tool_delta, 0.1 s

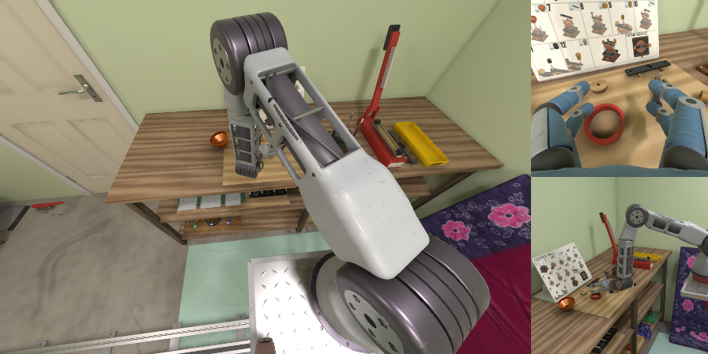R -3 598 631, 24 38 89, 97 -1 -25, 83, tips 19 -49 147, 18 49 147, -18 49 146, -18 -49 147. Base. Head -6 54. Camera 672, 0 81 58, 100 0 0

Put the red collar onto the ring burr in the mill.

R490475496510500497501t500501500i500500500m500500500r500500500 B500500500 E500500
